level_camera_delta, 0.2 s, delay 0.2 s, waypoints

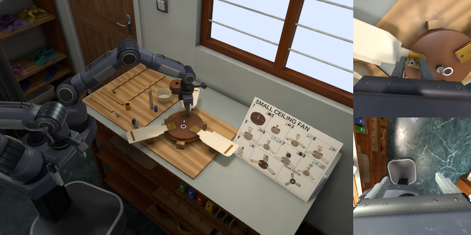R -345 801 603, 0 100 0, -39 0 -92, 110. L 46 1097 1202, 1 100 0, 10 0 -100, 32. Base. Camera 1201, -1 69 72, 100 1 0

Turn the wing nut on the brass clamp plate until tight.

R500500500500500500500 L498500500501564500491 B500500500
